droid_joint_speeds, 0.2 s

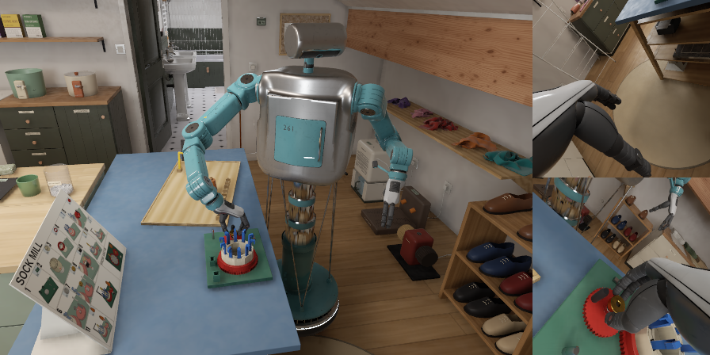R joints 62 28 -75 64 103 -75 -92, 456 -134 59, 0 0 -100, -46 89 0, 30, tips 14 23 124, 24 68 125, 6 68 125. L joints -45 14 34 144 38 -73 -4, 192 365 90, -14 -3 -99, -99 -5 14, 96, tips 15 12 123, 21 -106 124, 4 -106 125. Torso joints 393. Base. Camera 1375 311 794, -84 -30 -45, -34 94 1

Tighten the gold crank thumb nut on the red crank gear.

[0.33, -0.73, -0.33, -1.07, -0.03, -1.03, -1.72, 0.72, 0.003, 0.013, 0.000, 0.000, -0.010, 0.000, 0.000, -0.010, 0.000, -0.01, 0.00, 0.00, 0.01, 0.00, 0.00, 0.00, 0.00, 0.000, 0.000, 0.000, 0.000, 0.000, 0.000, 0.000, 0.000, 0.000, -0.001, 0.000, 0.000, 0.00]
